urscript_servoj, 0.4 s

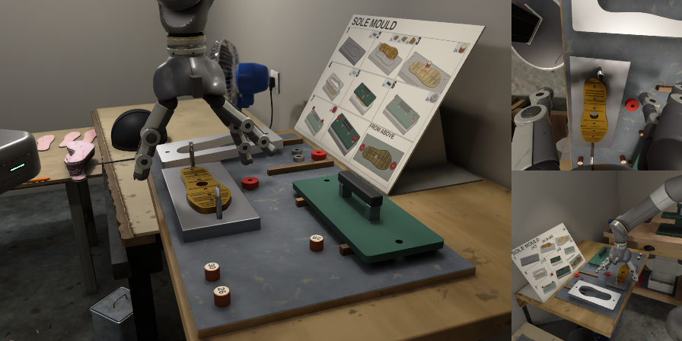R joints -19 13 3 117 -16 59 -32, 478 168 63, -1 1 -100, 79 61 0, 152, tips 0 -91 176, 30 125 157, 0 90 179, -30 124 157. Torso joints 688. Base. Camera 821 -501 332, -31 88 -36, 95 32 -3
servoj([-0.3304, 0.2270, 0.0489, 2.0415, -0.2755, 1.0285, -0.5524])
rq_move(0)
set_thumb([0.000, -0.091, 0.176])
set_index([0.030, 0.125, 0.157])
set_middle([0.000, 0.090, 0.179])
set_ring([-0.030, 0.124, 0.157])
set_torso([0.688])
set_base([0.000, 0.000, 0.0000])

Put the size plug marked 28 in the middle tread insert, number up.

servoj([-0.3170, 0.2300, 0.0417, 2.0126, -0.2837, 1.0602, -0.5748])
rq_move(46)
set_thumb([0.000, -0.075, 0.176])
set_index([0.030, 0.124, 0.157])
set_middle([0.000, 0.069, 0.178])
set_base([0.000, 0.000, -0.0001])
